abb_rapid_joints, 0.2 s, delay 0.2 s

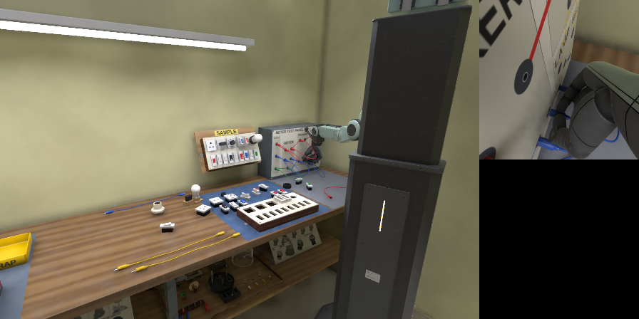R joints -56 33 54 -9 -63 90, 479 596 81, -22 54 -81, 87 -27 -42, 0, tips 21 43 128, 24 67 132, 8 54 76, -14 52 67. Torso joints 766. Base. Camera -1071 -145 551, 74 62 -26, 65 -76 0
MoveAbsJ [-55.7,33.4,54.0,-8.6,-62.8,89.5], vmax, fine, tool0;
g_MoveTo 0.0;
Set_thumb [21.3,43.4,128.5];
Set_index [24.4,66.9,131.7];
Set_middle [8.1,53.8,76.4];
Set_ring [-13.6,51.5,67.5];
Set_torso [765.8];
Set_base [0.0,0.0,0.0];

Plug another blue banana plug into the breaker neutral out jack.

MoveAbsJ [-56.0,35.3,51.2,-8.8,-61.5,90.0], vmax, fine, tool0;
g_MoveTo 0.1;
Set_thumb [26.9,66.6,113.9];
Set_index [30.5,43.7,114.6];
Set_middle [8.1,53.8,76.3];
Set_ring [-13.6,51.7,68.3];
Set_base [0.1,0.0,0.0];
